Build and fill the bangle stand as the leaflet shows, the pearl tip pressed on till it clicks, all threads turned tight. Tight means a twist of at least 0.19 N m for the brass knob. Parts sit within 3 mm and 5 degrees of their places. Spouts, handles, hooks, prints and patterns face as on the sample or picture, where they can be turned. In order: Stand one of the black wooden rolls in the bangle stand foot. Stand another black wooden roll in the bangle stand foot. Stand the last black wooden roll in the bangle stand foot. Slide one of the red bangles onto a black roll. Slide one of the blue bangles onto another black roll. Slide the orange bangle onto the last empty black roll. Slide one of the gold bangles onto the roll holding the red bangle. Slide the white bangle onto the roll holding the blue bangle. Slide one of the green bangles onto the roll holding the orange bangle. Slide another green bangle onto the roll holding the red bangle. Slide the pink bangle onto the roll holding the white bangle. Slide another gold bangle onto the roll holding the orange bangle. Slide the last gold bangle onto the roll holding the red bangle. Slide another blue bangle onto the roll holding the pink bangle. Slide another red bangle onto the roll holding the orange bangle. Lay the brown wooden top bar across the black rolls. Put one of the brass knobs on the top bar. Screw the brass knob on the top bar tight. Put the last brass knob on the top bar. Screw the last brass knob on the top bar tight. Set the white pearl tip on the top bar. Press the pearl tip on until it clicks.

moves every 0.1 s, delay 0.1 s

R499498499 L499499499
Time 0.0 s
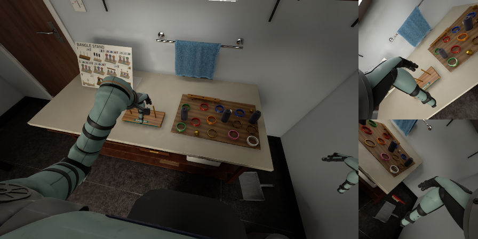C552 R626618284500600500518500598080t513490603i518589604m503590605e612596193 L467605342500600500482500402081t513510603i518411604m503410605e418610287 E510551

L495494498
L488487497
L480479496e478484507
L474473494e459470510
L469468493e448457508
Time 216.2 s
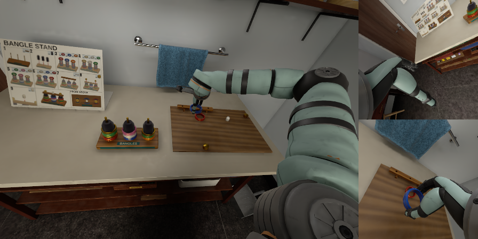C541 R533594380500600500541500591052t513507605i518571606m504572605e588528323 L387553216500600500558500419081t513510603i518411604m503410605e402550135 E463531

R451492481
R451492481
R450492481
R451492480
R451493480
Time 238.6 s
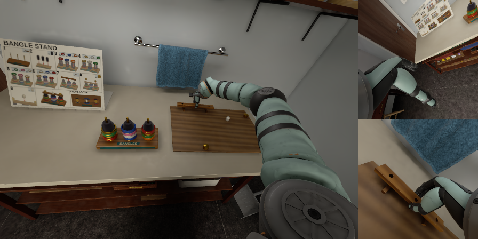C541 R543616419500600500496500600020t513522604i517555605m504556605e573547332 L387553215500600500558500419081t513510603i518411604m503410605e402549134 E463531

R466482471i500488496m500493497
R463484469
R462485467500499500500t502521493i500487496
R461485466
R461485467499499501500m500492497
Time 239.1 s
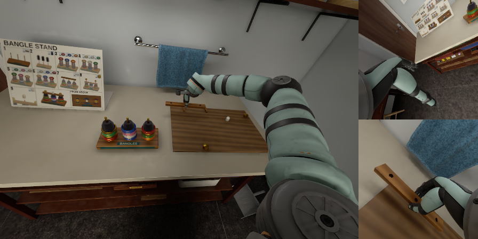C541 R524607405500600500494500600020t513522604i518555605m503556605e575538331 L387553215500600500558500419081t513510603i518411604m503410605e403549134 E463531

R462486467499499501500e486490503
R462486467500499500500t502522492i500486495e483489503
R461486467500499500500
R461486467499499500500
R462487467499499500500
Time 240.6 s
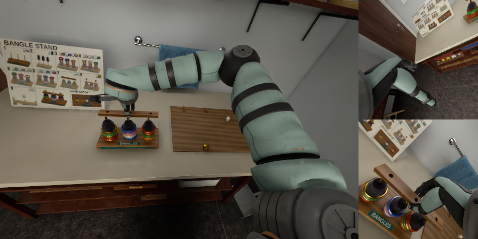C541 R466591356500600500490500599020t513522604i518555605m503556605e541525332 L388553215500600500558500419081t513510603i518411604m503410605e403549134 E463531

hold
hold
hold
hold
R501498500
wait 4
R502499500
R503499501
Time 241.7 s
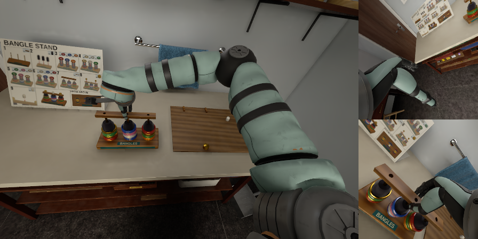C541 R464591355500600500489500599020t513522604i518555605m503556605e539526332 L388553215500600500558500419081t513510603i518411604m503410605e403549134 E463531

hold
hold
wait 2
R502500499
R502501499
R501503499
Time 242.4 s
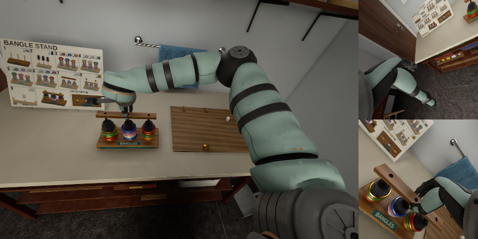C541 R465592355500600500489500599020t513522604i518555605m503556605e540526332 L388553215500600500558500419081t513510603i518411604m503410605e403549134 E463531

R501504499500500499500
R502504500
R501504500
R501505500
R502504500
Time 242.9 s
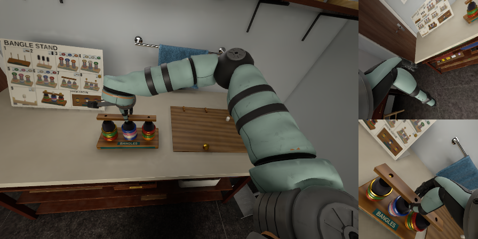C541 R465595355501600500489500599020t513522604i518555605m503556605e539527332 L388553215500600500558500419081t513510603i518411604m503410605e403549134 E463531

R502503499
R502504499
R502504500
R502504500
R502505500
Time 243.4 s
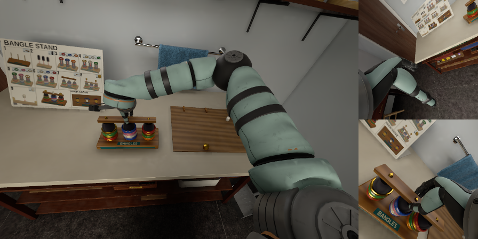C541 R465597355501600500489500599020t513522604i518555605m503556605e539529333 L388553215500600500558500419081t513510603i518411604m503410605e403549134 E463531

R502504500
hold
R502503500t501523492i498485495
Rm501492497
R501499500t502524491
R502499500
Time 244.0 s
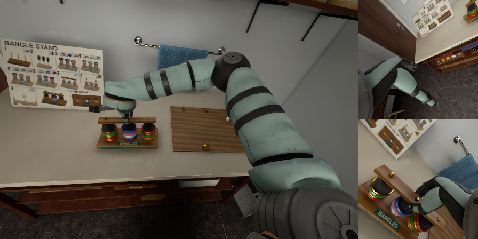C541 R464598356500600500489500599020t513522604i517555605m504555605e538530333 L388553216500600500558500419081t513510603i518411604m503410605e403549135 E463531

hold
hold
hold
hold
hold
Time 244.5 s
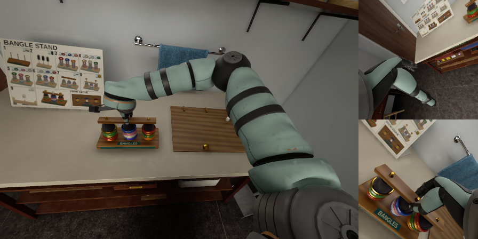C541 R464598355501600500489500599020t513523604i517555605m504556605e538529333 L388553215500600500558500419081t513510603i518411604m503410605e403549134 E463531

R503499500500498501500
R503499500500497501500
R502498500500498501500
R502498500
R502499500
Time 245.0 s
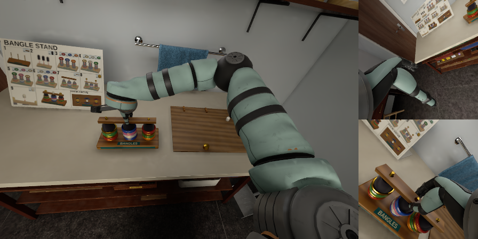C541 R465598355499600500486500599020t514523604i517555605m504556605e540530333 L388553215500600500558500419081t513510603i518411604m503410605e403549134 E463531

R502500500500501500500t500523491i500484494
hold
R502500499
hold
hold
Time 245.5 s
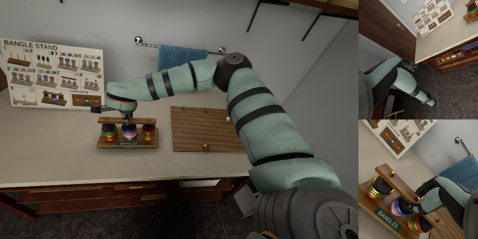C541 R465599355499600500487500599020t513523604i517555605m504556605e540530333 L388553215500600500558500419081t513510603i518411604m503410605e403549134 E463531

R502499500
hold
Rt500520494i500487496m500493498
Rt500508498i500495499m500497499
Rt500499500i500501500m500501500
Rt500499500i500501500
R502498499t500499500i500502500m500502500
R502490499t500498500i500502500m500502500
R504481500t500495500i500505500m500505500
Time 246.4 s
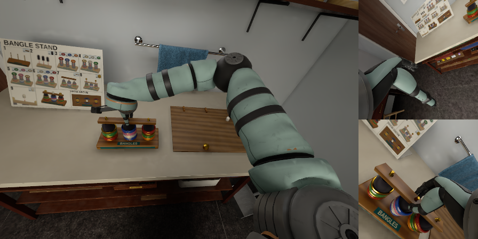C541 R465599355500600500487500599024t514520604i517557605m504557605e540530333 L388553215500600500558500419081t513510603i518411604m503410605e403549134 E463531

R515478499500498500500t499492500i500508500m500507500
R527479498500496500500t499494500i500506500
R539484497500494500500m500504500
R547490497500493500500
R550496497500493500500
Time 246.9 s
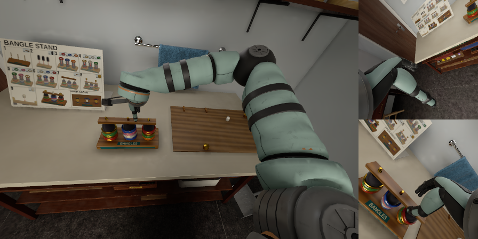C541 R476589355499600500481500598039t513513604i517565605m504565605e553524332 L388553215500600500558500419081t513510603i518411604m503410605e403549134 E463531

R551502497500492500500
R550507497500492499500
R550510497499492499500
R549513497499492500500
R548516496500491500500
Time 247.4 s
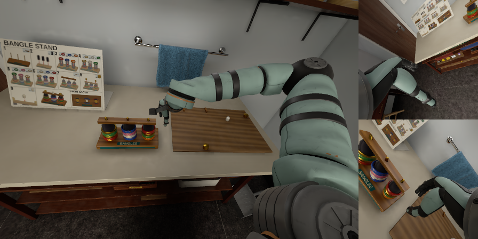C541 R502591353499600500467499594040t513513604i517565605m504565605e582525325 L387553215500600500558500419081t513510603i518411604m503410605e403549134 E463531

R547518496500491499500
R547519497500492499500
R545520497500492500500
R544521496499492500500
R543522496499493500500
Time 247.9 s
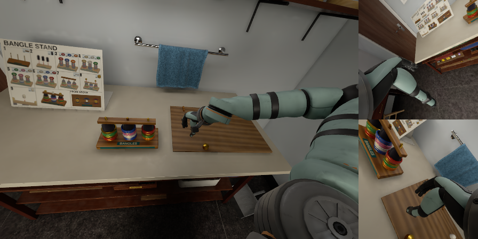C541 R528602351499600501452499588040t513513604i517565605m504566605e605529309 L387553216500600500558500419081t513510603i518411604m503410605e402549135 E463531

R540521497500494500500
R533518498500495499500
R526516498500496499500
R519513499
R512509499500499500500
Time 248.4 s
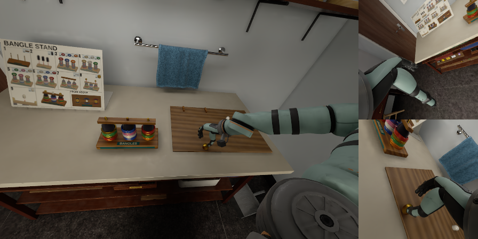C541 R548614350500600500442500581040t513513604i517565605m504566605e613528298 L387553216500600500558500419081t513510603i518411604m503410605e402549135 E463531

R506504498
R502500499
hold
hold
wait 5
R499498500
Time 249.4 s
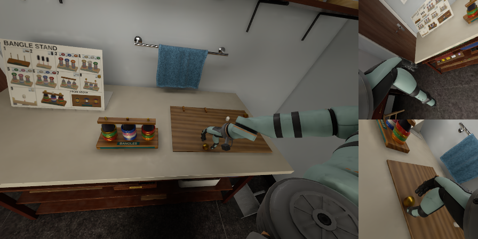C541 R551617350500600500441500581040t513513604i517565605m504566605e613528297 L387553216500600500558500419081t513510603i518411604m503410605e402549135 E463531

hold
R500499499
hold
hold
R500506501
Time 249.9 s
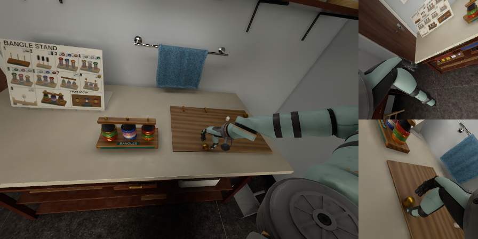C541 R550617350500600500441500581040t513513604i517565605m504566605e613528297 L387553216500600500558500419081t513510603i518411604m503410605e402549135 E463531

R499513502
R499514502
R500511501
R501506499
hold
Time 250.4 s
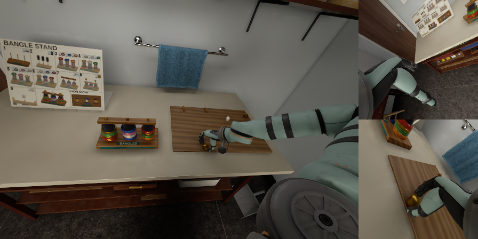C541 R550623351500600500441500581040t513513604i517565605m504566605e610530302 L387553216500600500558500419081t513510603i518411604m503410605e402549134 E463531

hold
hold
Rt500503500i500498500m500497500
Rt500508500i500492500m500492500
Rt500512500i500488500m500488500
Rt500502500i500499500m500499500
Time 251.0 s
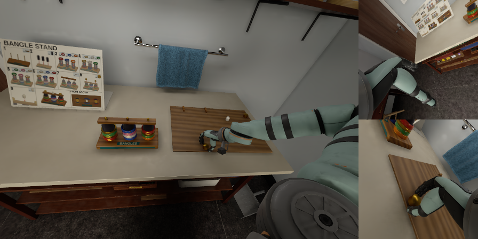C541 R550623350500600500441500581035t513515604i517563605m504563605e610530302 L387553216500600500558500419081t513510603i518411604m503410605e402549135 E463531

Rt500506499i500498499m500499499
Rt501510497i500495498m500499498
Rt501517496i500489497m500494498
Rt501511497i500491498m500495499
hold
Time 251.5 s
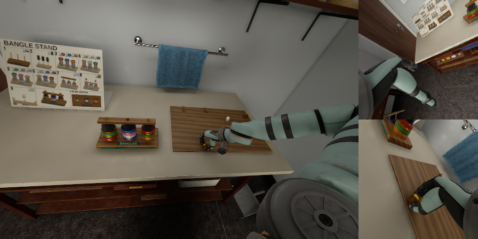C541 R550623350500600500441500581021t513524603i517557605m504557604e610530302 L387553216500600500558500419081t513510603i518411604m503410605e402549135 E463531

Rt501510497
Rt501512497i500492498
R501497499i500491498m500496499
R501492499t501513497
R499485500m500495499
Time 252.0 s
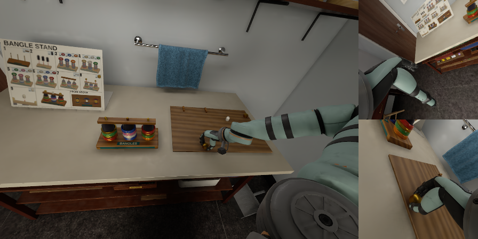C541 R550623350500600500441500581020t513524604i518556605m504557605e610530302 L387553216500600500558500419081t513510603i518411604m503410605e402549135 E463531

R496478502t502514496i499490497e506499491
R492472505500501500500
R485468510500502500500
R479466513500503500500
R475464516500503500500
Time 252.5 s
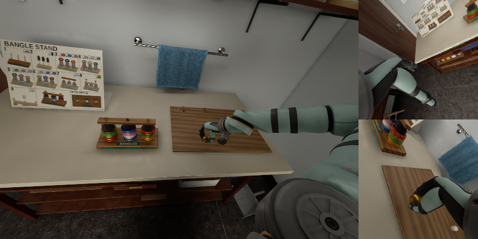C541 R546611353500600500443500582020t513524604i518556605m504556605e612529299 L387553216500600500558500419081t513510603i518411604m503410605e402549135 E463531

R474464517500503500500
R475466516501503500500
R476469515501502500500
R480474513500502501500t501515496m500494498
R483480511500502501500
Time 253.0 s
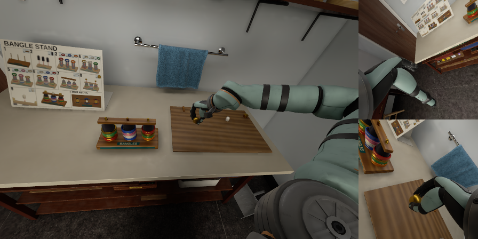C541 R532593362500600500447500585019t513524604i518555605m504556605e606528307 L387553216500600500558500419081t513510603i518411604m503410605e402549135 E463531

R488489508
R492495505
R496498502501500500500
R499498500
hold
